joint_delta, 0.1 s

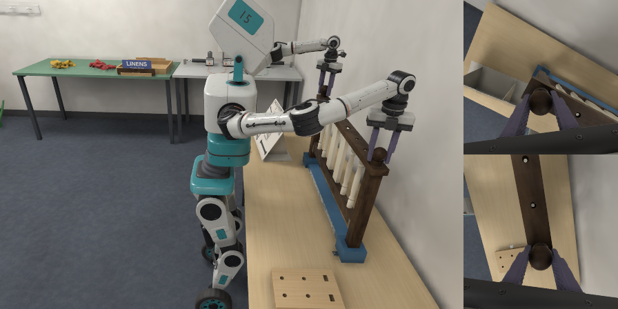R joints 117 43 -99 59 -77 108 -55, 545 -371 459, 1 1 -100, 95 -31 1, 44. L joints 124 37 -114 58 -66 102 54, 551 342 459, -1 0 -100, 60 -80 -1, 44. Torso joints 386. Base. Camera 38 -1260 958, 1 87 -49, 100 0 3

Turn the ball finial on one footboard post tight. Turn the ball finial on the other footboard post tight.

R514492466490522494763490 L486506530501482510234490 T501
